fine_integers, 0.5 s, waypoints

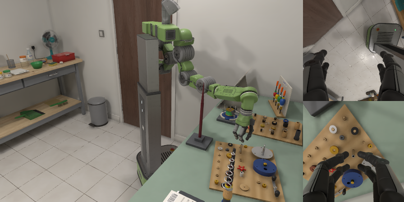R 206 -719 112, 1 0 -100, 97 25 1, 20, tips 19 -18 147, 18 18 147, -18 18 147, -18 -18 147. L 34 473 123, 0 0 -100, 0 -100 0, 126, tips 18 74 147, 18 -74 147, -18 -74 147, -18 74 147. Base. Camera -566 -1572 820, 26 87 -41, 95 -30 -3
20600,-71923,11248,19260,24740,25,1998,1875,-1826,14675,1842,1772,14655,-1842,1807,14655,-1842,-1775,14659,3357,47275,12337,31406,10,12,12610,1843,7399,14658,1842,-7408,14654,-1842,-7407,14654,-1842,7407,14654,0,0,0

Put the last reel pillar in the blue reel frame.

20951,-72047,11047,19275,24769,4,2004,1876,-1831,14672,1842,1783,14650,-1842,1818,14650,-1842,-1785,14654,3701,47127,12395,31415,1,-17,12610,1843,7402,14657,1842,-7410,14653,-1842,-7410,14653,-1842,7410,14652,8,3,1
